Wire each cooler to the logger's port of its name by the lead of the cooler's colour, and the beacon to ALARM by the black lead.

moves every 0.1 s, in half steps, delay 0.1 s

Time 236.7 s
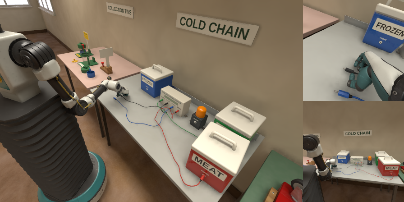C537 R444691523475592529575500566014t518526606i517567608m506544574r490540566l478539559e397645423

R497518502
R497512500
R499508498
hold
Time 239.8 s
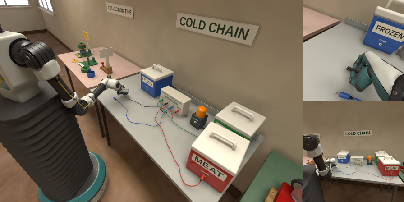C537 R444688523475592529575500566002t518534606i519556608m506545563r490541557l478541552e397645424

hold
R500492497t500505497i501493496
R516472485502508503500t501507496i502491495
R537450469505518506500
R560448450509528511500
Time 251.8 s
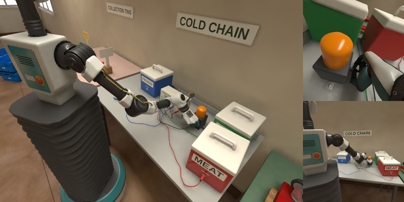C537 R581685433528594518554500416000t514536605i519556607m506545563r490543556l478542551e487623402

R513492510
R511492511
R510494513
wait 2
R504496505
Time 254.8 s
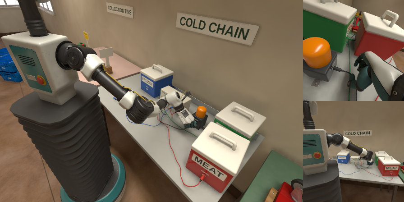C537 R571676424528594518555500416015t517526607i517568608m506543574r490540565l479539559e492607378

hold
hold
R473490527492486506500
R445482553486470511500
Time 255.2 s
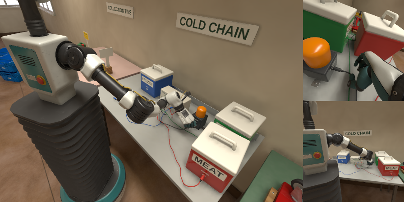C537 R570676424527595518555500417015t517526607i517568608m506543574r490540566l479539559e492607377

R423478568482460516500
R412480569481454518500
R406486568484448518500
R404492565488446517500
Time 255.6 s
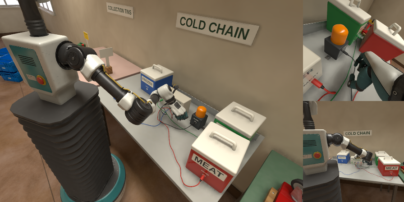C537 R553673438511599512578498438015t517526607i517568608m506543574r490540566l479539559e490610378

R398496562491446517500
R399500559494444515500
R398504557498444514500
R395510554503444513500
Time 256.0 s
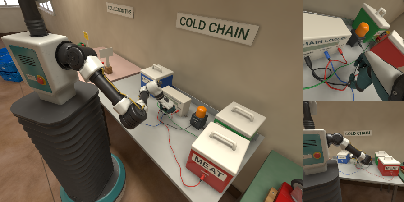C537 R532673451496600507596506474015t517526607i517568608m506543574r490540566l479539559e484617377

R394514553507444512500
R396516549511444511500
R393516548514444512500
R395518547516446510500
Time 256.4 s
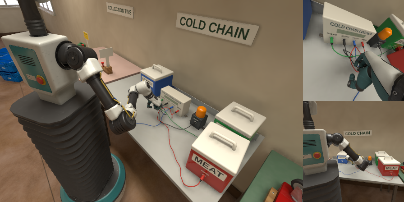C537 R510676462485598509598514515015t517526607i517568608m506543574r490540566l479539559e472627376

R393520545519446508500
R393520545522446506500
R393520545525448503500
R393520545528450501500
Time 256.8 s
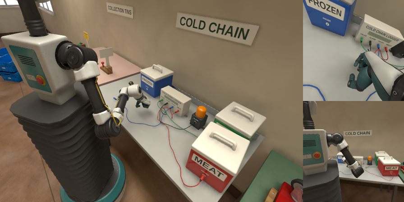C537 R487680472475596515584513553015t517526607i517568608m506543574r490540566l479539559e454636375

R404518540529458498500
R421514532523466497500
R452508520514480499500
R483502508
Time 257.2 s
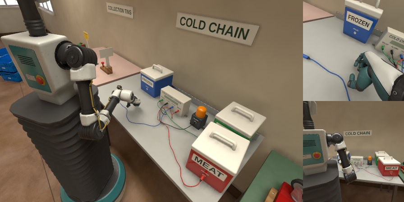C537 R469683480472593524565500576015t517526607i517568608m506543574r490540566l479539559e434641377

hold
hold
hold
hold
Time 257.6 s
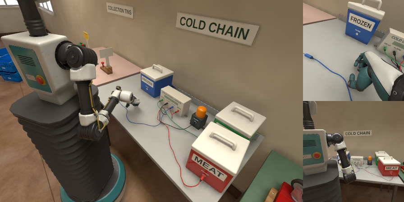C537 R468684480471593525564499576015t517526607i517568608m506543574r490540566l479539559e433641377

R498500504
hold
hold
hold
B501503500
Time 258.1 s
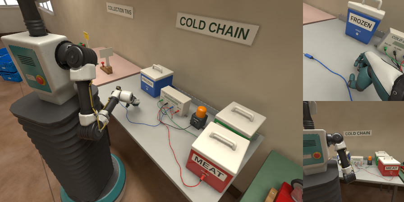C537 R468684480471592525565499576015t517526607i517568608m506543574r490540566l479539559e433641377

B504514500
B508528500
B512541500
B515551500
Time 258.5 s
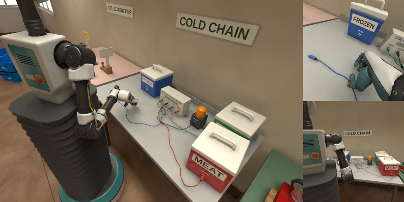C537 R462684484471592525565500576015t517526607i517568608m506543574r490540566l479539559e427641381

B517556500
B517555500
B515551500
B512541500
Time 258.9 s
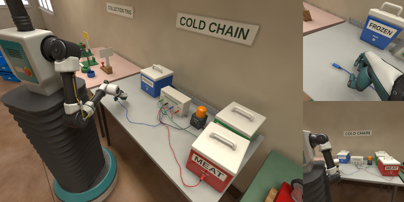C537 R441684501472593525565499576015t517526607i517568608m506543574r490540566l479539559e408641395

B509529501
B504514501
hold
hold
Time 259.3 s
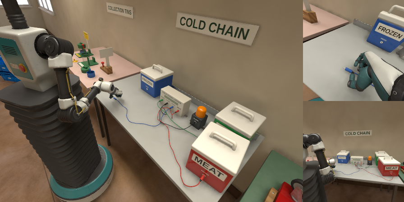C537 R432684507472593525564499576015t517526607i517568608m506543574r490540566l479539559e398641403

hold
hold
hold
hold
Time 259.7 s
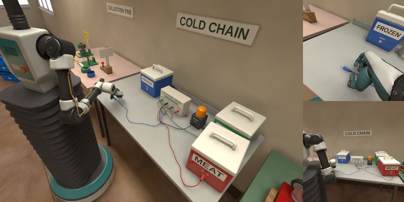C537 R434684506471592525564499576015t517526607i517568608m506543574r490540566l479539559e398641402

hold
hold
hold
hold
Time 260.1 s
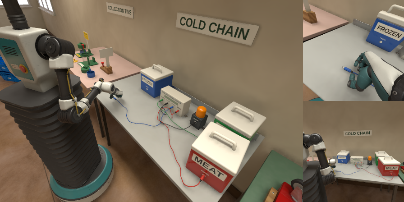C537 R433684506471593525564499576015t517526607i517568608m506543574r490540566l479539559e398641403

R497518512500504500500
R496536524499508498500
R495542527497510500500
R494536522497510500500
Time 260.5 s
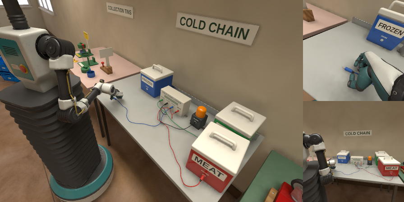C537 R433689509472593526567500574015t517526607i517568608m506543574r490540566l479539559e394642406

R497530512500506500500
R499520506
R500514500
R498508501
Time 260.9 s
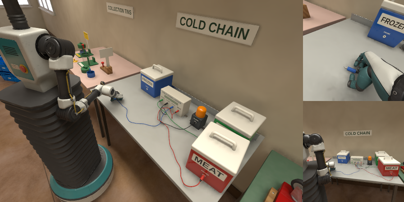C537 R433695511473593526570500572015t517526607i517568608m506543574r490540566l479539559e391644411

R498504501t500501500
hold
hold
R497502502t500505500i500495500
hold
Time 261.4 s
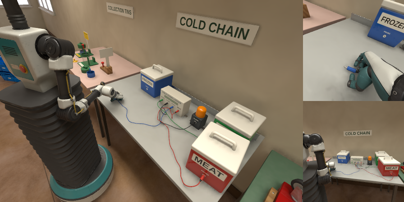C537 R433695511473593526570500572015t517526606i517568608m506543574r490540566l479539559e391644411

hold
R496500501i501495500
Ri501495500
Rt500502500i501495500
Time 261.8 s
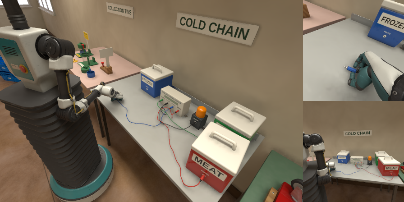C537 R432695511473593526570500572007t517531606i518563608m506543574r490540566l479539559e390644411

Rt500502500i500495500
Rt500503500i500495500
Rt500501501i499500500
Rt501503499i501497498m500500499r500500499l500500499
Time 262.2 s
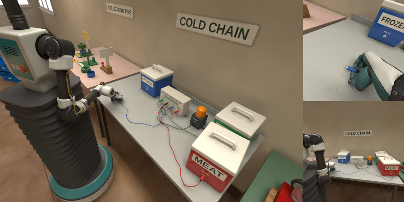C537 R432695511473593526570500572003t517532606i518557608m507543574r490540566l479539559e390644411

R498500501t501508496i502492495m500500497r500500497l501500498
R498498501t501511494i502489493l501500497
R500492503t500508496i501491495m500500497r500500497
R500486503t500506498i501494498m500500497r500500497l501501497
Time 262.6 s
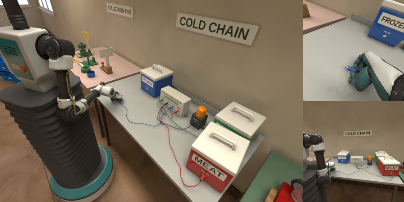C537 R432696511473593526570500572001t518534605i519556607m507543571r490540564l479539558e390644411

R500478503t501504499i501495499m500500497r500500497
R498472501i501495498m500500497r500500497l500500498
R498470501i501494497m500500497r500500497l500500498
R498472501t500505497m500500497l500500498
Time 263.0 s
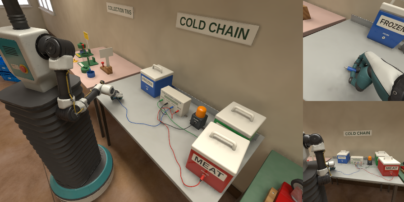C537 R432692511473593526570500572001t518534606i519557608m507543568r491540560l479540555e390644410

R498478501
R500488503m500501497r499501498l500501498
hold
hold
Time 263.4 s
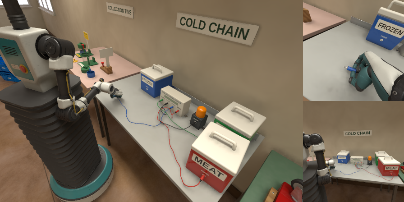C537 R432688511473593526570500572001t517534606i518557608m507544565r490540558l479540552e391644410

R497498502m500501499r500502499l500501499
hold
R501494504500502500500t501506497
R514472512500510503500t501508496i502492495
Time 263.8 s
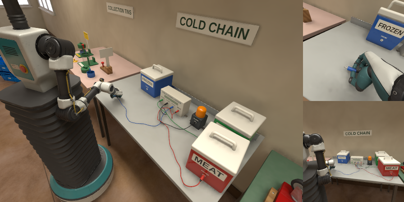C537 R432688511473593526570500572002t517534606i518557608m507545563r490542556l478541551e391644410

R530450525501520504500i502491495
R552450538502534509500t501509496i502490495r500501499
R570462547501546512500
R579472545501552512500
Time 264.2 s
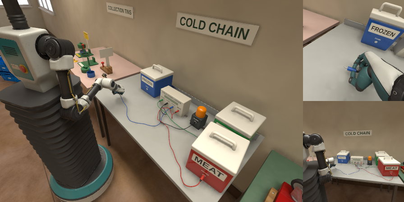C537 R439680516474591531579502561001t517534606i519556608m507545563r490542556l478541551e395645415

R577478536500554513500t501510495
R573486524500554513500t502512494i502488494
R568492515497554512500t502514492i502487492
R561498503497554512500t502516491i503485491
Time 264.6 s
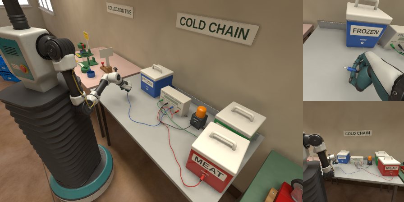C537 R456676524479589541596511526001t517534606i518556608m507545563r490543556l478541551e405646427

R556504497495554514500t503517490i504484489
R549510492495554514500i503485490
R545512490495554514500i503484489
R539514488495554514500t502513493i503488493l500501500
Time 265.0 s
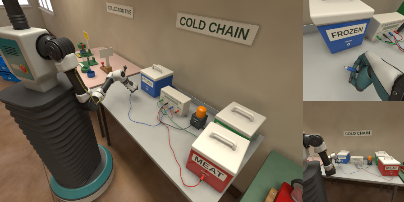C537 R468677523487588546597521488001t518534606i519556608m507545563r490543556l478541551e412646435

R531514488497552512500t501509495i501492495m500500499
R527514489496554511500t501509496
R522512493497554510500
R517506499499550508500i502491495m500500501
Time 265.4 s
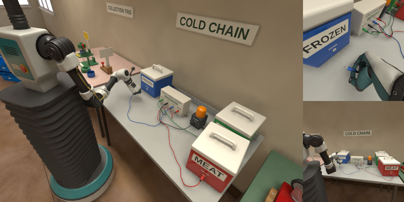C537 R477681521497588547582529451001t518534606i519556608m507545562r490543556l478542550e415644442

R512504506502542506500
R512506516501530504500
R514508525500520503500
R517506525501510502500
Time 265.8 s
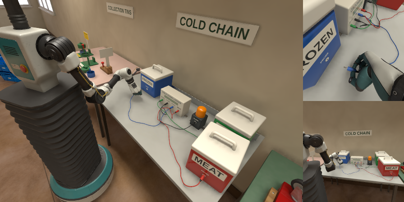C537 R481683522507588547562533429001t517534606i519556608m507545563r490543555l478542550e417643451

R515506519
R509502511
R502500506
hold
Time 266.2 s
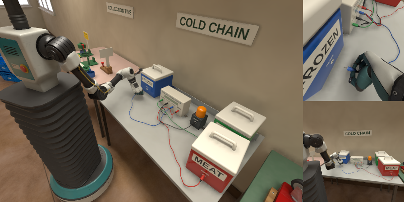C537 R484685526508588547558534426001t517534606i519556608m507545563r490543555l478542550e419641456

hold
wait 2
R499496498
R498494497
hold
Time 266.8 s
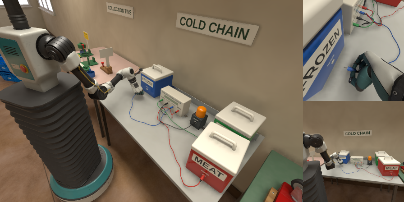C537 R484685526508588547558534426001t517534606i519556608m507545563r490543555l478542550e419641457

R499496498
hold
hold
R508496507500502500500
R520496515498504501500
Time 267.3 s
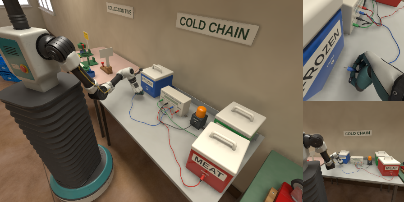C537 R484685526508588547558534426001t517534606i519556608m507545563r490543555l478542550e419641456

R522496518498504501500
R518496516498504501500
R513496513
R510496510500502500500
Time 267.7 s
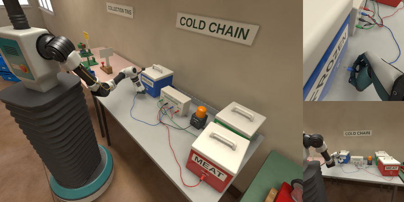C537 R489684530509588546555534424001t517534606i519556608m507545563r490543555l478542550e422638462

R508496507
R505496503500502500500
R501496502
hold
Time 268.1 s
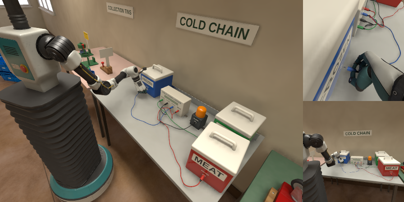C537 R491685531509589546554534423001t517534606i519556608m507545563r490543555l478542550e423636464

hold
R500496503
R502496503
R504494505
R504496505
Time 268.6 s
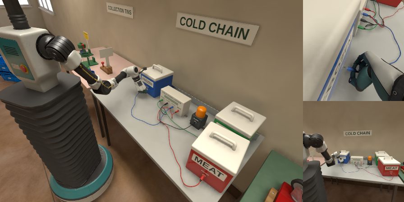C537 R492684532509589546554534423001t517534606i519556608m507545563r490543555l478542550e424636465

R505496506
R505496503
R505494503
R504496505
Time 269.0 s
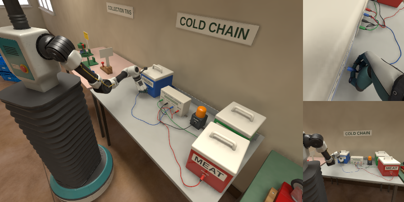C537 R493684533509589545554534423001t517534606i519556608m507545563r490543555l478542550e424635467

R502496503t503511494i501490494
Rt504513493i502488493
Rt504515491i503486492
Rt504517490i504485491
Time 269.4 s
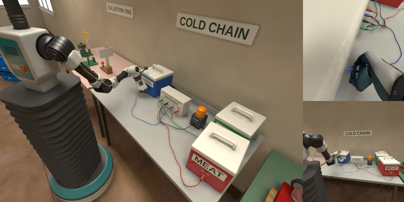C537 R494684533509589546554534423001t517534606i519556608m507545563r490543555l478542550e425634468

R500496500t504520487i504482488
R502496503498506501500t504521486i504481487
R505494509498512504500
R507494512497514505500
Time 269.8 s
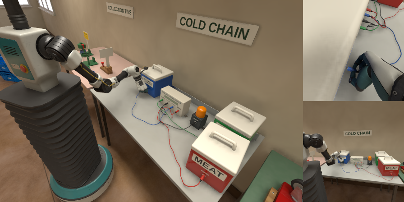C537 R494684534509589545553534422001t517534606i519556608m507545563r490543555l478542550e425634469

R509494511497510502500
R510494510
R511494511500502500500
R511494511
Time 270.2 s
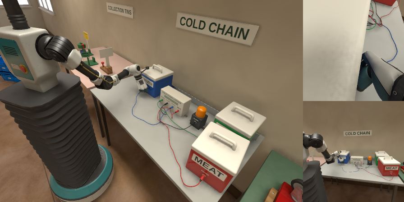C537 R495684535510590543547533418001t516535606i519556608m507545563r490543555l478542550e426630473

R510494510
R510494510
hold
hold
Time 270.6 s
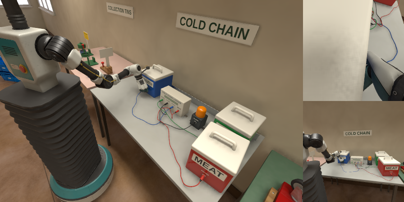C537 R495684535510590542546533418000t515535606i519556608m507545563r490543555l478542550e427629474

R504496505
R497496500
R495496497
R493496498
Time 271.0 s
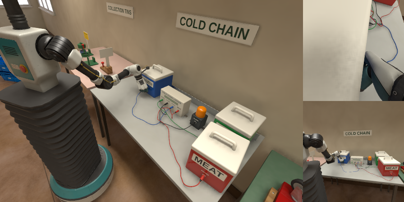C537 R495684535510590543547534418000t516535606i519556608m507545563r490543555l478542550e426630473

hold
hold
R496496498
hold
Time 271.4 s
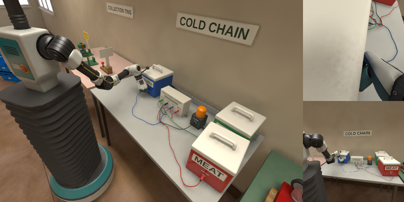C537 R495684535510590543547534418001t517535606i519556608m507545563r490543555l478542550e426631473

R495496497
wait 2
Rt504517490i503485491
R496496498t502506497i501494497
Rt500499500i500501500
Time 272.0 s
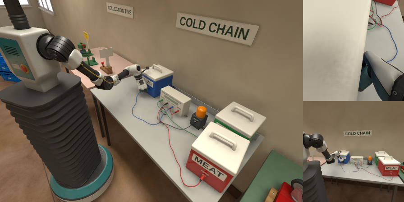C537 R495684535510590543547534418001t517535606i519556608m507545563r490543555l478542550e426631473

R495494497t500497500i500503500
R491490495t500495500i500505500
R484482490t500489500i499511499m500499505r500498504l500498503
R478474482t500493500i498512499m500498507
